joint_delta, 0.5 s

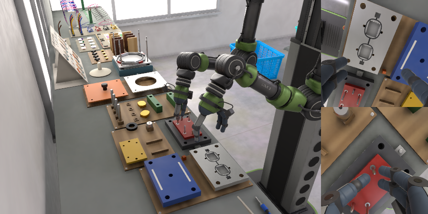R joints -16 -1 111 14 -78 145, 481 -102 78, 1 -16 -99, -65 -76 11, 12, tips 0 -16 146, 12 15 147, -12 12 146. L joints -14 0 124 -18 -88 -156, 480 155 160, -1 0 -100, 97 25 -1, 88, tips 0 53 146, 12 -52 147, -12 -52 147. Torso joints 686. Base. Camera 884 830 737, -28 -81 -52, -94 34 -3

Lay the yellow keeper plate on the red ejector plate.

R591619441561411442506t500497500i500503499m500505501 L449633260500606525499t500500500i500500500m500500500 B500500500
